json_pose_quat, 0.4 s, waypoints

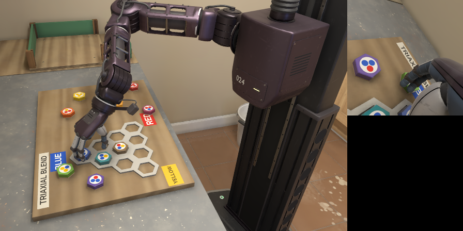R 534 -131 65, 0 0 -100, 99 17 0, 54, tips 13 6 105, 20 73 106, 6 73 106, -8 34 52, -18 32 48. Base. Camera 722 500 632, -47 -67 -57, -83 55 5
{"arm": {"position": [0.534, -0.131, 0.065], "rotation": [0.001, 0.644, 0.765, 0.000], "gripper": 0.054, "thumb": [0.013, 0.006, 0.105], "index": [0.020, 0.073, 0.106], "middle": [0.006, 0.073, 0.106], "ring": [-0.008, 0.034, 0.052], "little": [-0.018, 0.032, 0.048]}, "base": [0.000, 0.000, 0.000]}

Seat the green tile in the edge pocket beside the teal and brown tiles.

{"arm": {"position": [0.606, -0.135, 0.066], "rotation": [0.001, 0.711, 0.703, -0.001], "gripper": 0.053, "index": [0.020, 0.072, 0.106], "middle": [0.006, 0.072, 0.106], "ring": [-0.008, 0.034, 0.054], "little": [-0.017, 0.032, 0.048]}}
